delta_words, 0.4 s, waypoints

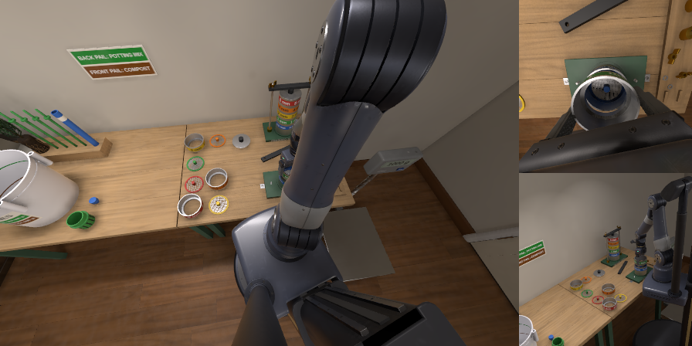R 137 613 365, 0 100 0, 93 0 37, 99. Base. Head -23 61. Camera 1555, 0 87 49, 100 0 0

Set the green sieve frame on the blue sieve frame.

R right 2 down 4 away 1 tipaway 0 close 8 B500500500
